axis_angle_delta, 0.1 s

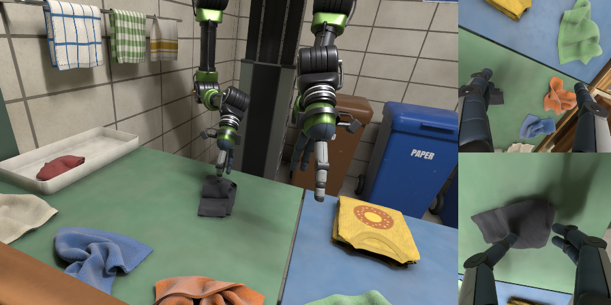R 439 17 861, 13 2 -99, -98 -14 -13, 55, tips 0 -37 146, 12 36 147, -12 35 147. L 614 270 1012, 13 5 -99, 93 34 14, 126, tips 0 75 145, 12 -74 147, -12 -74 147. Base. Camera 1111 264 1273, -86 -29 -43, -36 93 8

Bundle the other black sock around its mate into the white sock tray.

right position: -0.4 0.0 -2.5; rotation: -0.06 -0.20 -0.98 2.3; gripper: 5.6; thumb: 0.0 0.1 0.0; index: 0.0 0.0 0.0; middle: 0.0 -0.1 0.0
left position: 0.0 0.0 0.0
base: 0.0 0.0 0.0
